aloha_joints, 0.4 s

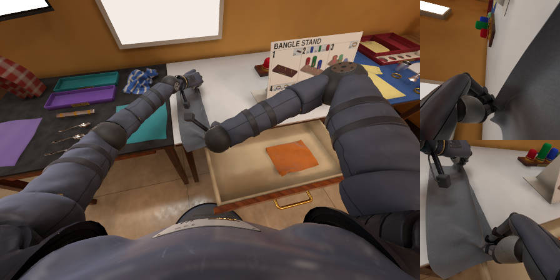R joints 89 20 -113 125 39 -87 155, 441 -9 806, 14 36 -92, 85 -52 -7, 0, tips 15 44 124, 22 52 126, 5 49 126, -13 47 121, -28 49 109. L joints 61 13 -61 52 63 -22 -53, 787 36 810, 69 2 -72, -32 91 -28, 0, tips 14 -47 123, 22 -52 126, 4 -45 125, -13 -47 122, -28 -49 109. Torso joints 606. Base. Head -3 58. Camera 119 -4 1303, 53 -3 -85, -5 -100 0
[1.060, 0.230, -1.069, 0.907, 1.102, -0.386, -0.921, 0.00, 0.014, -0.047, 0.123, 0.022, -0.052, 0.126, 0.004, -0.045, 0.125, -0.013, -0.047, 0.122, -0.028, -0.049, 0.109, 1.554, 0.347, -1.981, 2.177, 0.683, -1.521, 2.698, 0.00, 0.015, 0.044, 0.124, 0.022, 0.052, 0.126, 0.005, 0.049, 0.126, -0.013, 0.047, 0.121, -0.028, 0.049, 0.109, 0.606, 0.000, 0.000, 0.000, -0.054, 1.012]

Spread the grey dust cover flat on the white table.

[1.063, 0.220, -1.069, 0.897, 1.093, -0.385, -0.914, 0.00, 0.022, -0.084, 0.099, 0.019, -0.027, 0.113, 0.005, -0.034, 0.118, -0.013, -0.048, 0.122, -0.028, -0.049, 0.109, 1.557, 0.364, -1.986, 2.183, 0.675, -1.507, 2.685, 0.00, 0.021, 0.084, 0.099, 0.018, 0.026, 0.113, 0.005, 0.035, 0.118, -0.013, 0.047, 0.121, -0.028, 0.050, 0.109, 0.606, 0.000, 0.000, 0.000, -0.053, 1.012]
